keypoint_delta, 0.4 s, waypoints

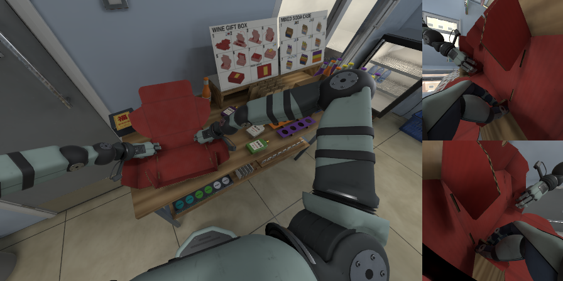R -26 521 414, 1 83 55, -97 14 -20, 10, tips 27 28 106, 19 39 99, 3 63 105, -10 63 102. L -264 522 341, -14 85 51, -96 0 -28, 10, tips 24 -28 105, 16 -39 100, 4 -63 105, -10 -63 102. Base. Camera 1367, 0 79 62, 100 0 0

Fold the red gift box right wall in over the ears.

R493496526491503498511500502t500509498i498492495r500500500 L494497529508500503489500498t500487496i500510493m500500500r500500500 B500500500
